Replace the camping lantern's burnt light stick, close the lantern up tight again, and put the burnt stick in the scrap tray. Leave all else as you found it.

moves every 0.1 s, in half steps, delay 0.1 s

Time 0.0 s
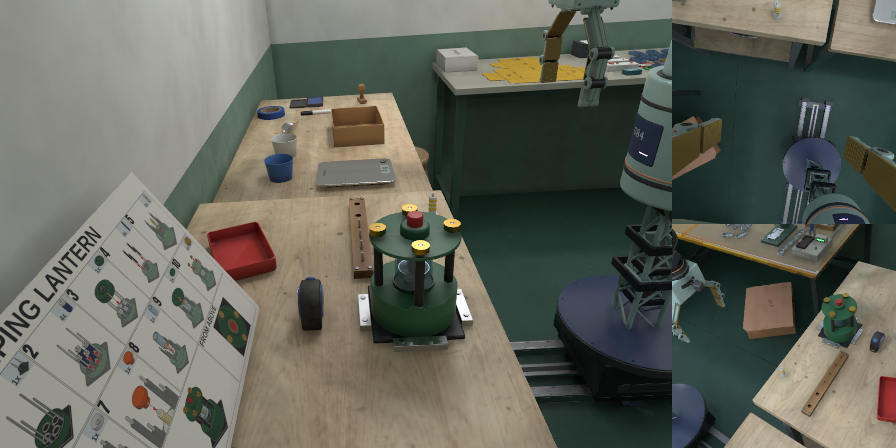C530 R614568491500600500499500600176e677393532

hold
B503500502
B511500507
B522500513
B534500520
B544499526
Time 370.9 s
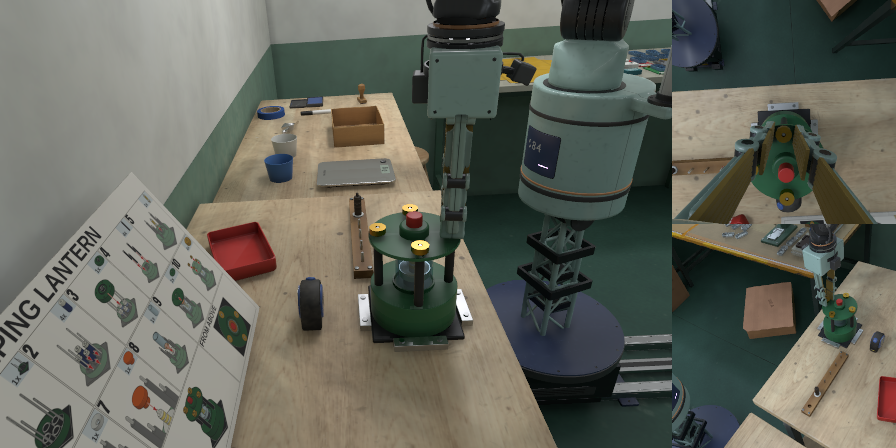C530 R539585400500600500497500400032e592424473

R500500500500428500469
R500500500500460500500
hold
hold
hold
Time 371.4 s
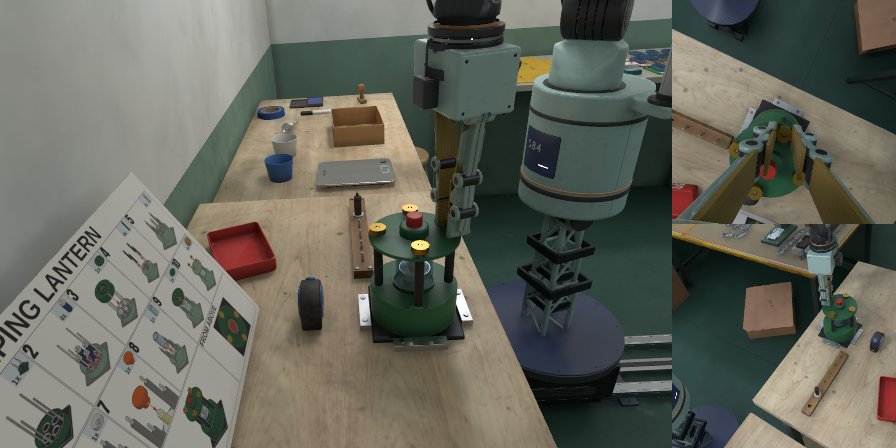C530 R539585400500600500530500405023e592424473

hold
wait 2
R500500500500534500500
R500500500500568500500
R500500500500586500500
R500500500500586500500
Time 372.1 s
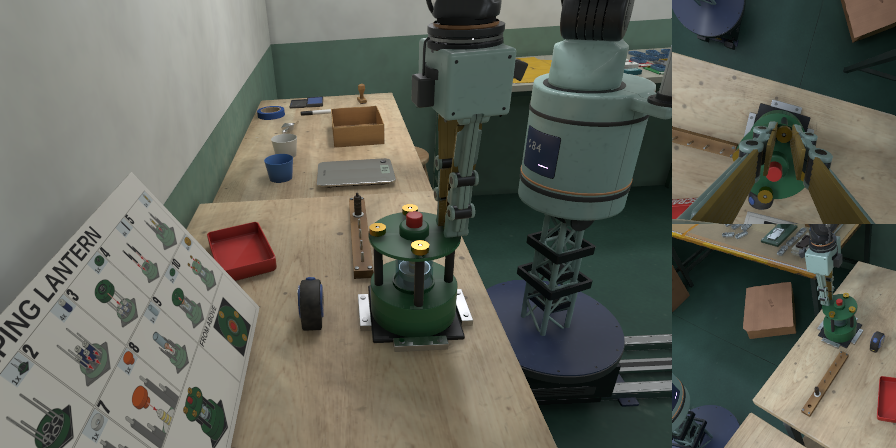C530 R539585400500600500499500400023e592424473

R500500500500586500500
R500500500500586500500
R500500500500586500500
R500500500500586500500
R500500500500586500500
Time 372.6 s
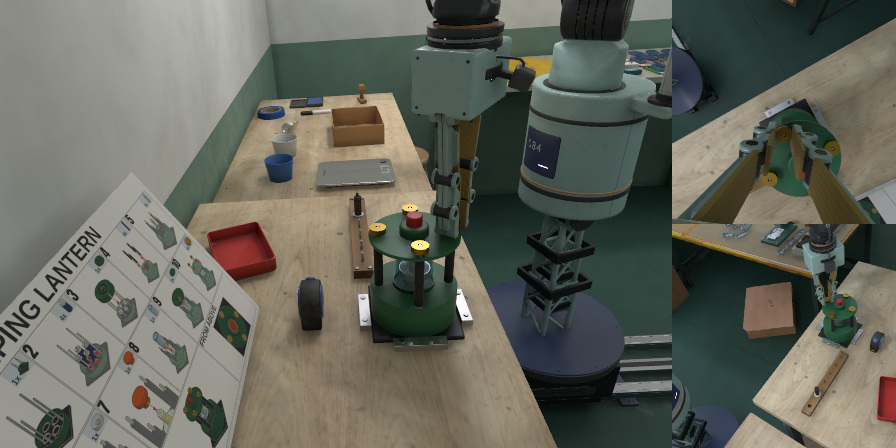C530 R539585401500600500429500429023e592424473

R501500498500586500500
R499500497500586500500
R499500497500586500500
R498500499499586502500
R498500499499586502500
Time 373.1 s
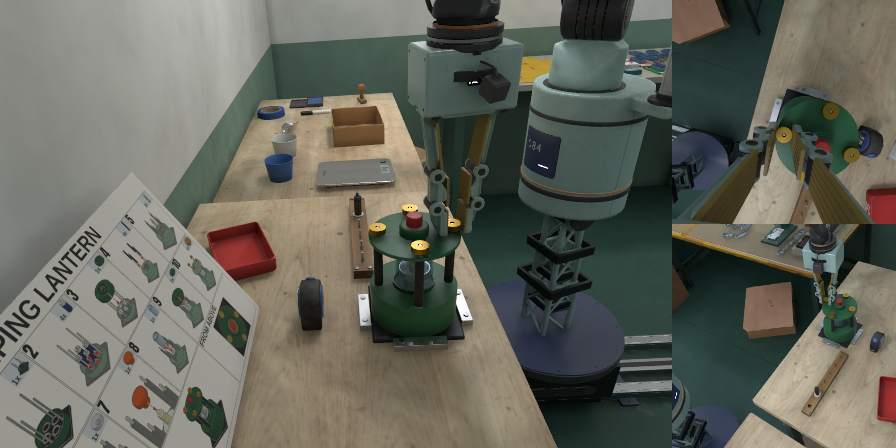C530 R539585401500600500400500491023e592424473

R499500497500586500500
R499500497500586500500
R498500499500586500500
R498500499499586502500
R498500499499586502500
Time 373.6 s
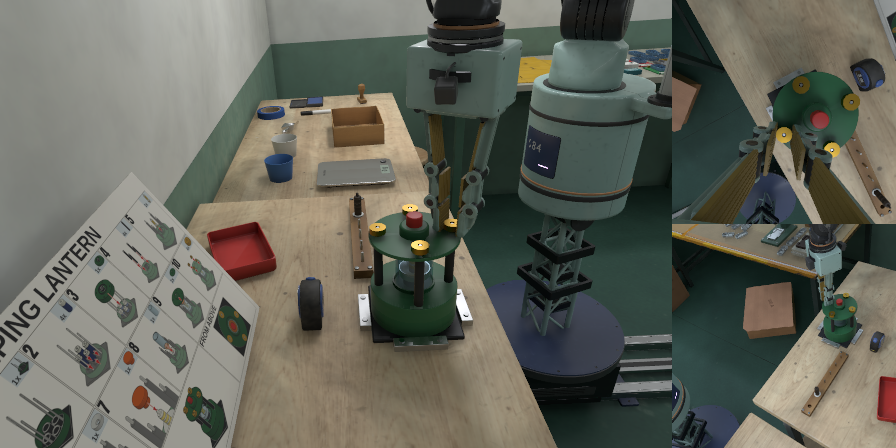C530 R539585400500600500428500569023e592424473

R498500499499586502500
R498500499500586500500
R498500499500586500500
R498500499500586500500
R498500499500586500500
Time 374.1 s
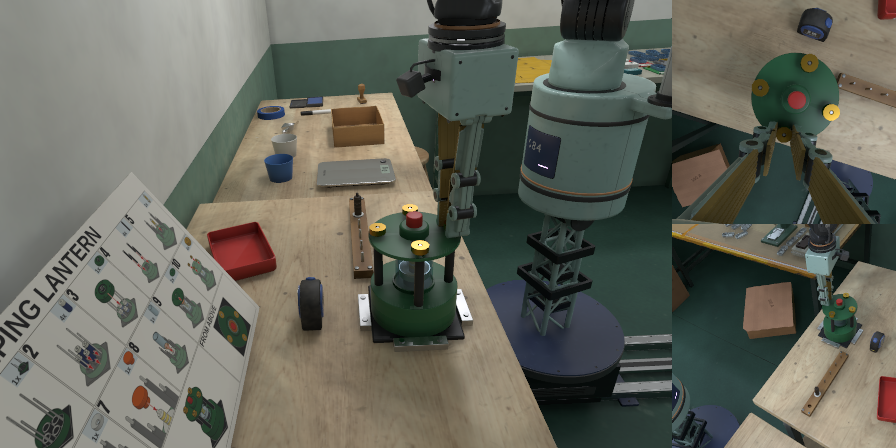C530 R540585400500600500489500599023e592424473

R498500499500586500500
R498500499499586502500
R498500499499586502500
R497500501500586500500
R497500501498586499500
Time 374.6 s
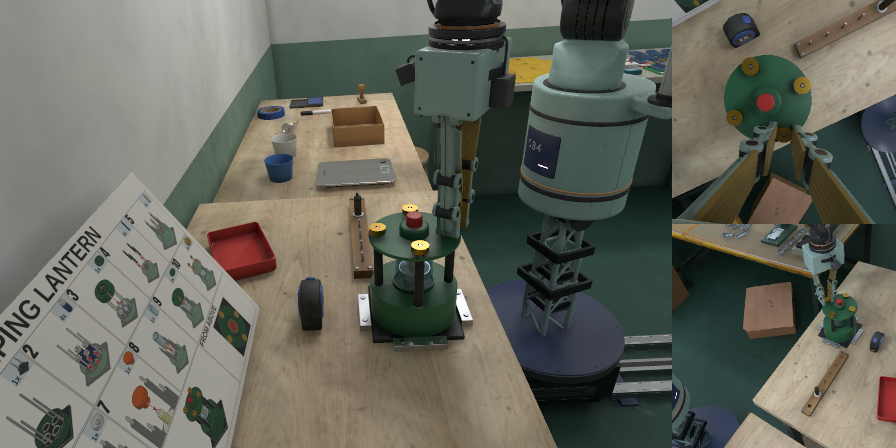C530 R540585400500600500561500579023e592424473

R497500501500586500500
R498500499500586500500
R498500499500580500510
R500500500499550502508
hold
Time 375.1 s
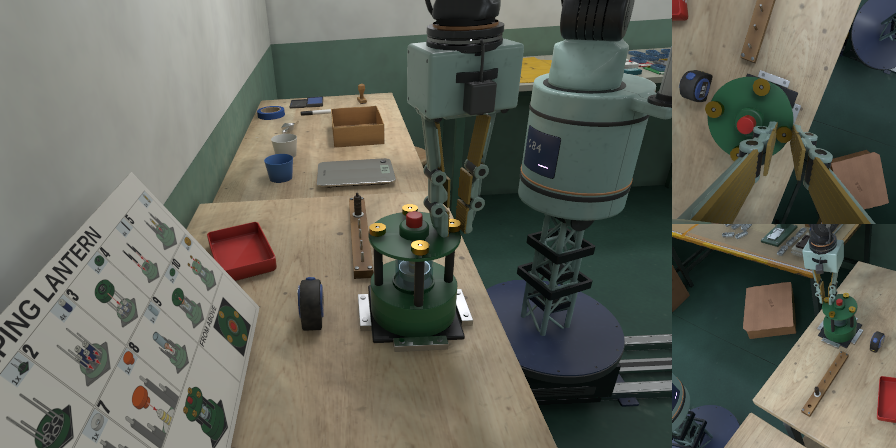C530 R539585400500600500600500510023e592424473

hold
hold
hold
hold
hold
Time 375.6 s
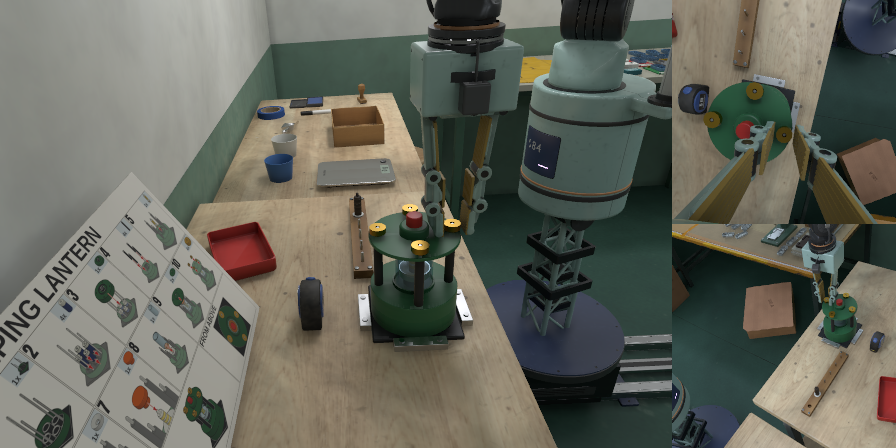C530 R539585400500600500600500507031e592424473

R500500500500492500500
R500500500500462500500
R500500500500432500500
R500500500500416500500
R500500500500412500500
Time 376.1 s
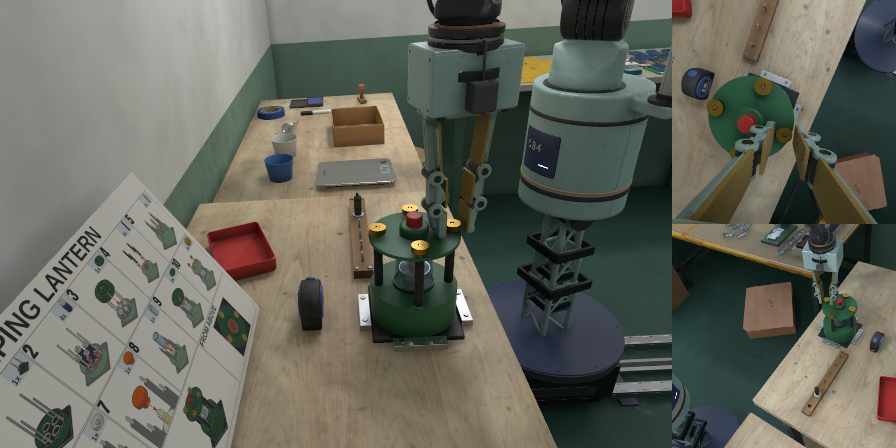C530 R539585400500600500592500539031e592424473

R500500500500412500500
R500500500500414500500
R500500500500414500500
R500500500500414500500
R500500500500414500500
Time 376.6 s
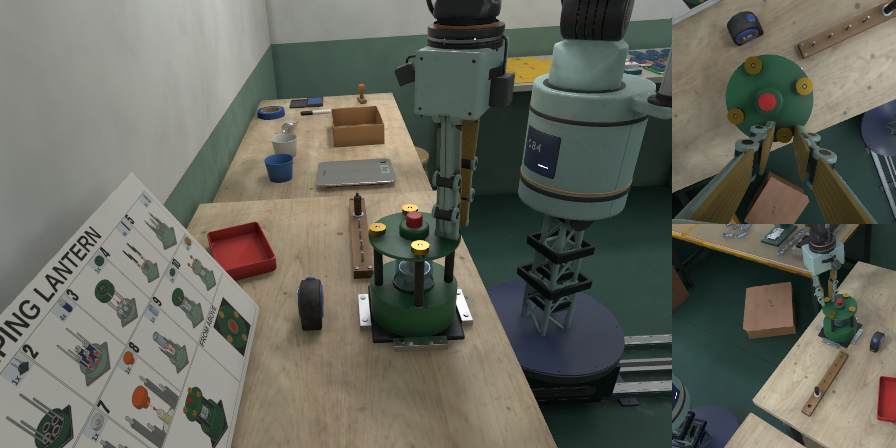C530 R539585400500600500545500589031e592424473

R499500502502414501500
R499500502502414501500
R500500500500412500500
R500500500500412500500
R500500500500414500500
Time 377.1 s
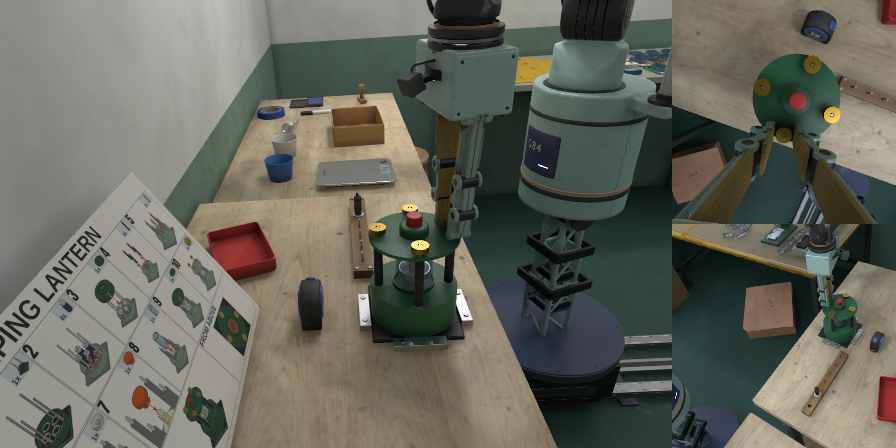C530 R539585400500600500462500592031e592424473

R501500498500414500500
R500500500500414500500
R500500500500414500500
R500500500500414500500
R498500499500414500500
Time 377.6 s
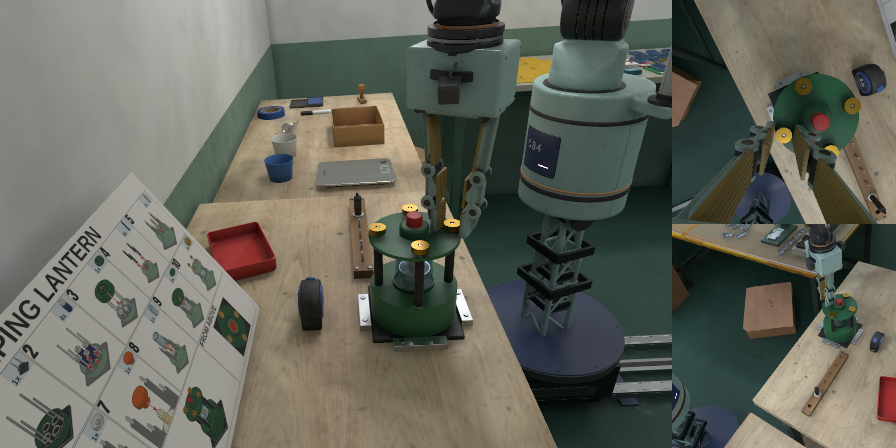C530 R539585400500600500408500539031e592424473

R500500500500414500500
R500500500500414500500
R500500500500414500500
R500500500500412500500
R500500500500412500500
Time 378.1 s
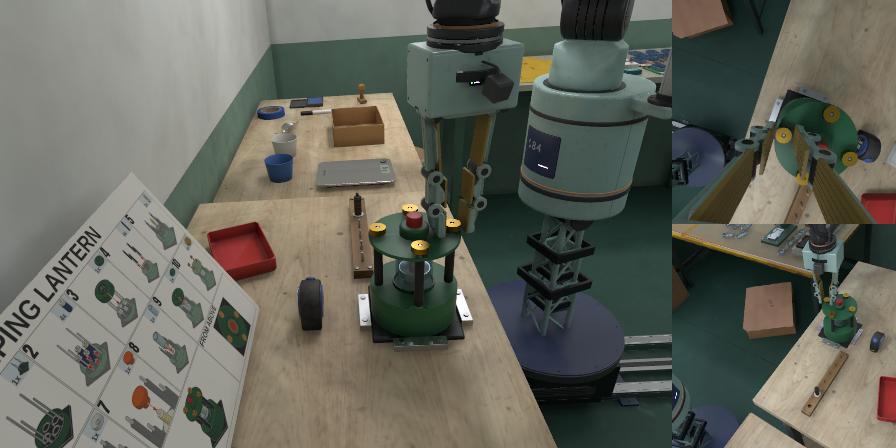C530 R539585400500600500404500471031e592424473

R500500500500414500500
R500500500500414500500
R500500500500414500500
R500500500500414500500
R500500500500414500500
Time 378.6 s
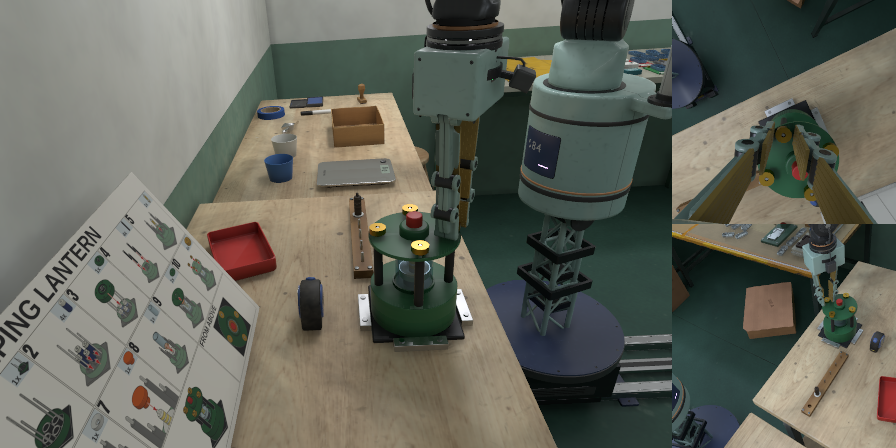C530 R539585400500600500453500412031e592424473

R500500500500414500500
R500500500500414500500
R500500500500414500500
R500500500500412500500
R500500500500432500500
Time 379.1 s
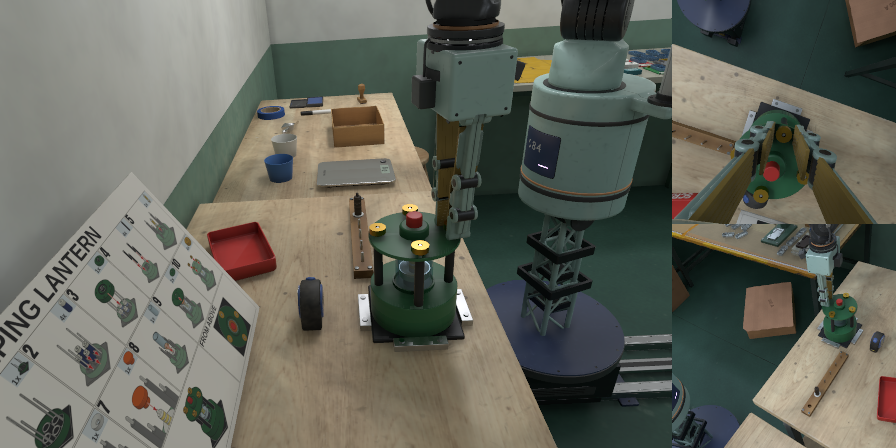C530 R539585400500600500535500406031e592424473

R500498500500466500500
hold
R500500500500500500500
hold
R500500500500500500469
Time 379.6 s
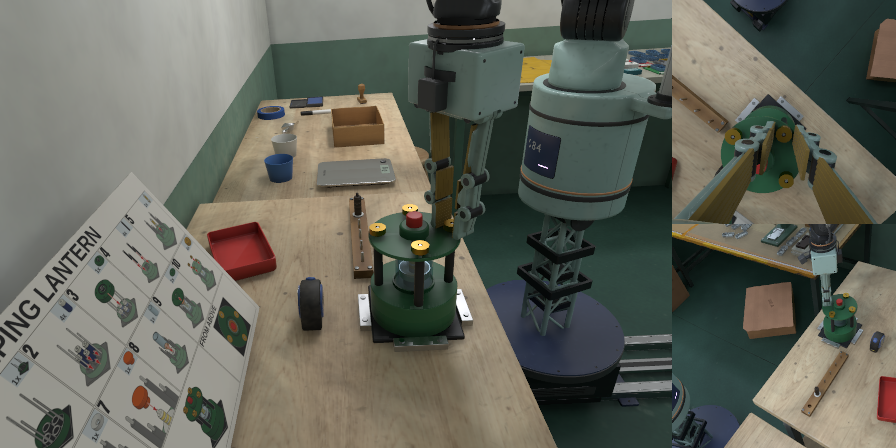C530 R539585400500600500556500417031e592424473

hold
R500500500
hold
hold
hold
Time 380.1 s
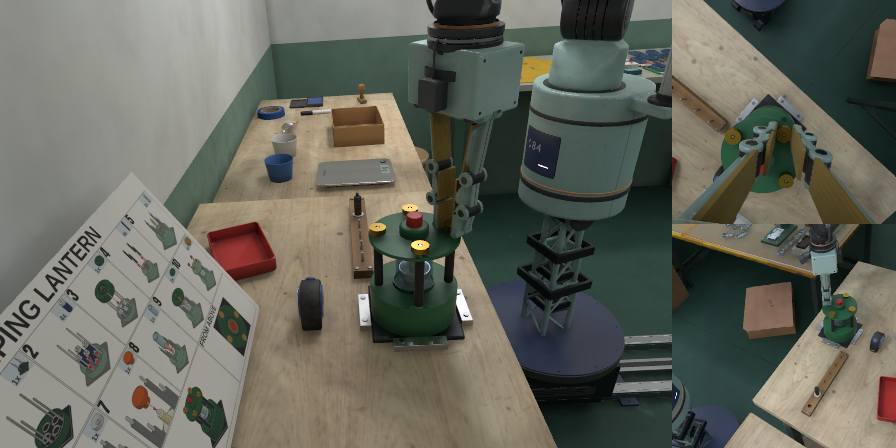C530 R539585400500600500556500417023e592424473

R500500500500518500500
R500502500500552500500
R500502500500576500500
R500502500500584500500
R500502500500586500500
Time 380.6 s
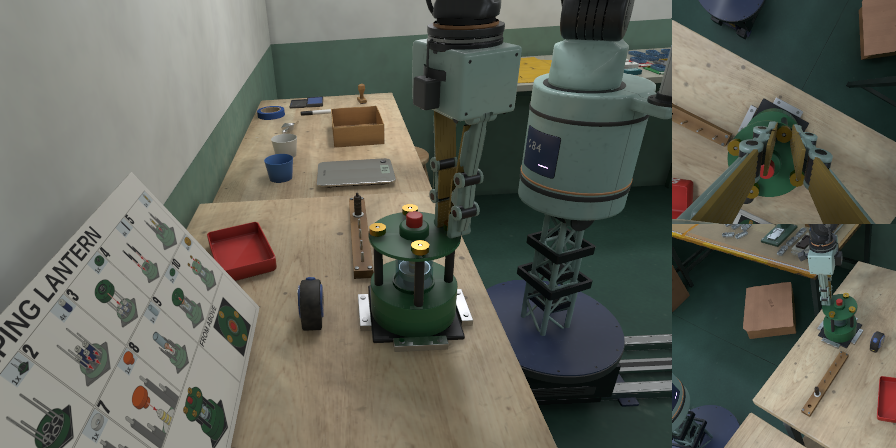C530 R539585400500600500521500402023e592424473

R500502500500586500500
R500502500500584500500
R500502500500584500500
R500502500500586500500
R500502500500586500500
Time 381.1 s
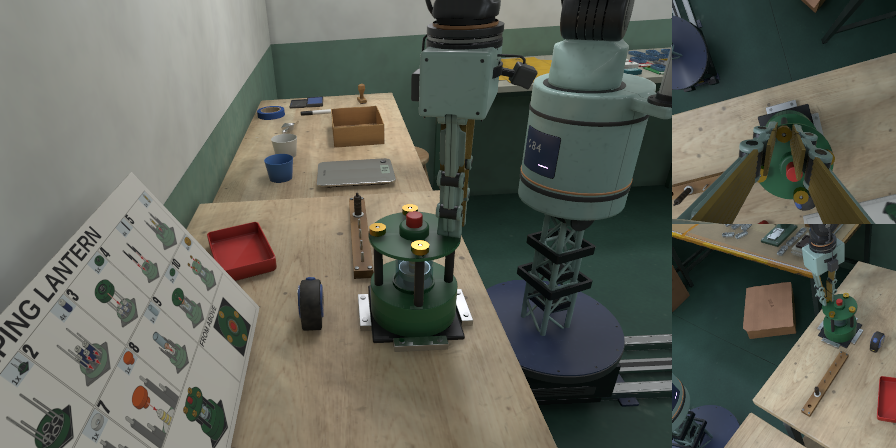C530 R539585400500600500454500411023e592424473

R500502500500584500500
R501502498500586500500
R501502498500586500500
R499502497500584500500
R498502499500584500500
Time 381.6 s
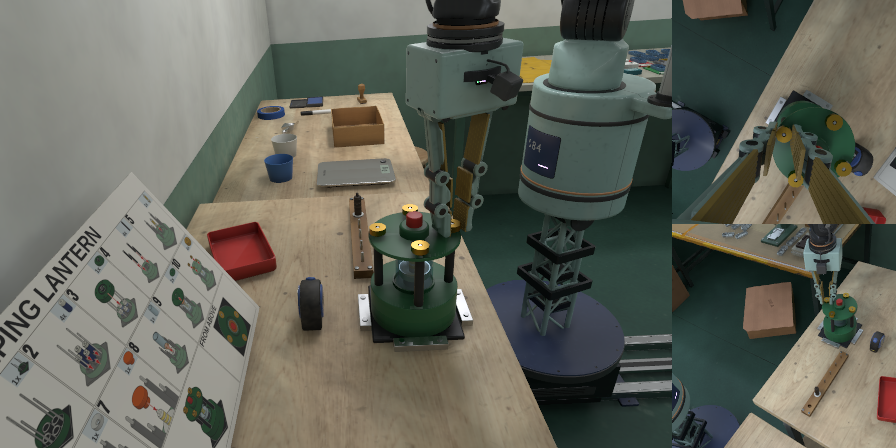C530 R539585401500600500403500476023e592424473

R498502499500586500500
R499502497500586500500
R499502497500586500500
R499502497500584500500
R498502499500584500500
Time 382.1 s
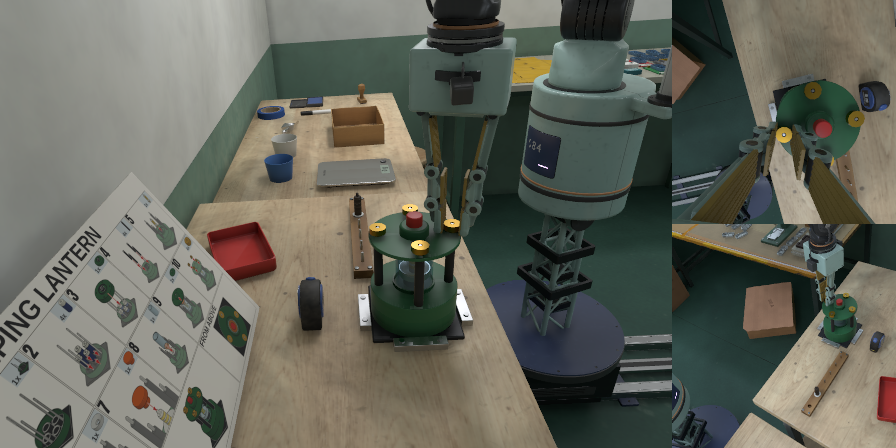C530 R539585401500600500413500550023e592424473

R498502499500586500500
R498502499500586500500
R498502499500586500500
R498502499500584500500
R498502499500584500500
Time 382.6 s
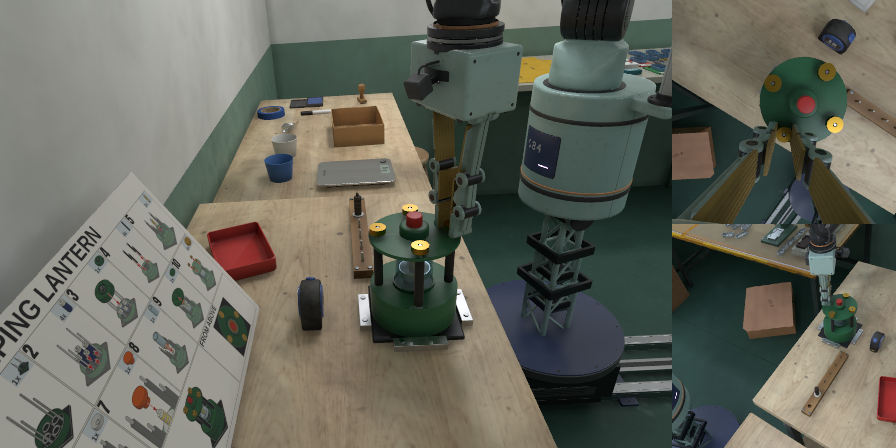C530 R540585400500600500472500596023e592424473

R498502499500586500500
R498502499500586500500
R498502499500586500500
R498502499500586500500
R498502499500588500500
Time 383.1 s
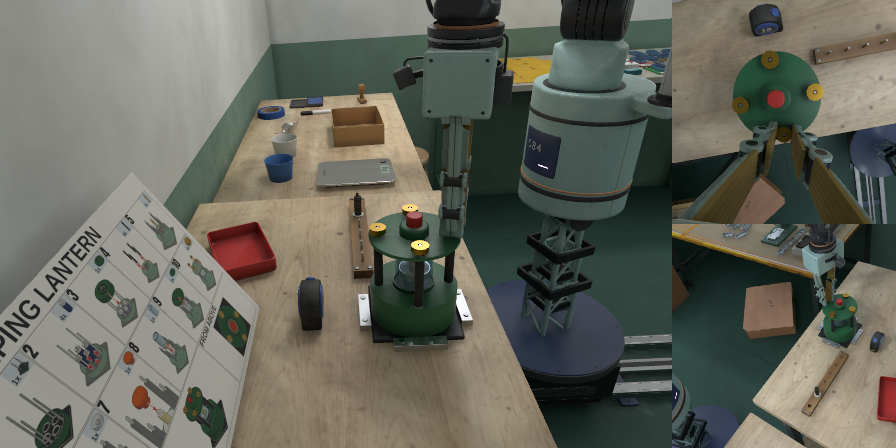C530 R539585400500600500545500589023e592424473

R498502499500588500500
R498502499500588500500
R498502499500588500500
R498500499499586502500
R498500499499580502500
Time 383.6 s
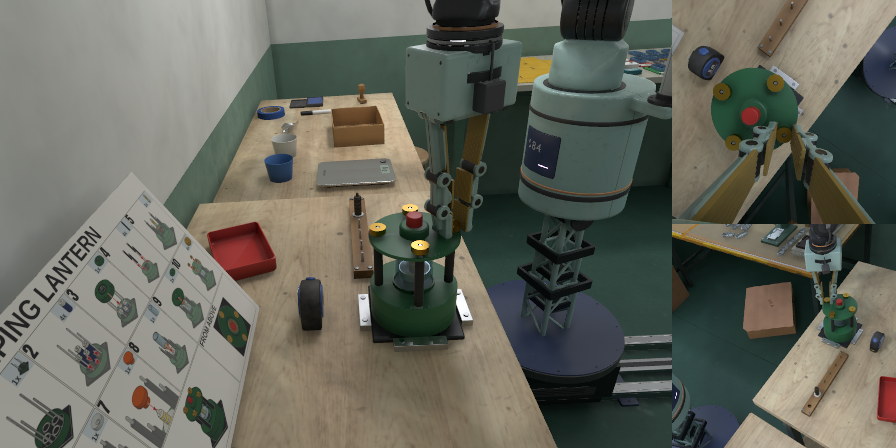C530 R539586400501600500594499533023e592424473

R498500499500576500500
R498500499500572500500
R498498499500566500500
R500498500500544500500
R500498500500520500500
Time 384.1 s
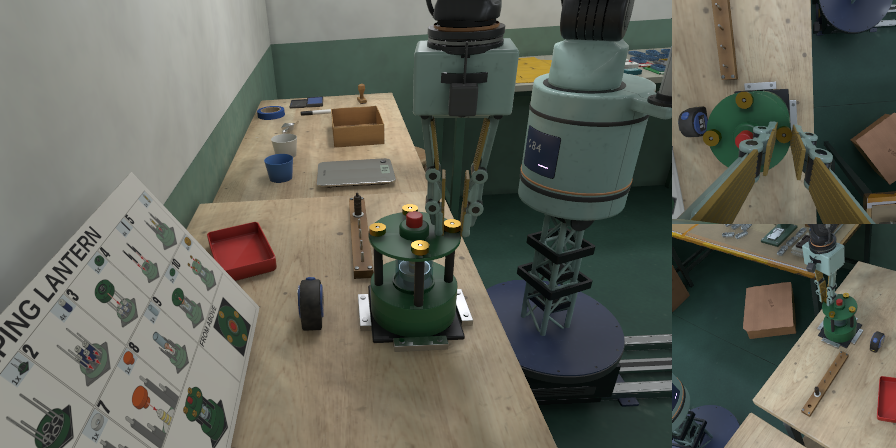C530 R539586400500600500596500472023e592424473

hold
hold
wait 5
R500496500500500500510
R500496500500500500508
R500498500
